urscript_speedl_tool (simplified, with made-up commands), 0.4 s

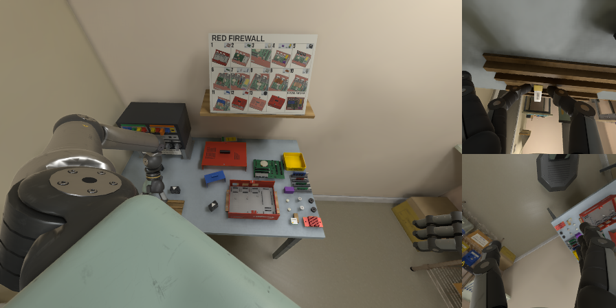R 410 326 45, 0 100 0, -83 0 56, 126, tips 0 -75 145, 23 74 147, 0 74 147, -23 74 147. L -359 771 318, -6 80 -60, 100 3 -6, 25, tips 0 23 145, 23 -103 129, 0 -20 147, -23 -102 129. Base. Camera 1655, 0 76 64, 100 0 0

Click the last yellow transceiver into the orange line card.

right: speedl(in_tool([0.000, 0.000, 0.000, 0.00, 0.00, 0.00]), a=5)
right: rq_move(0)
right: set_thumb([0.000, 0.000, 0.000])
right: set_index([0.000, 0.000, 0.000])
right: set_middle([0.000, 0.000, 0.000])
right: set_ring([0.000, 0.000, 0.000])
left: speedl(in_tool([0.004, 0.000, 0.008, 0.00, 0.00, 0.00]), a=5)
left: rq_move(204)
left: set_thumb([0.000, 0.000, 0.000])
left: set_index([0.000, 0.000, 0.000])
left: set_middle([0.000, 0.000, 0.000])
left: set_ring([0.000, 0.000, 0.000])
set_base([0.000, 0.000, 0.000])
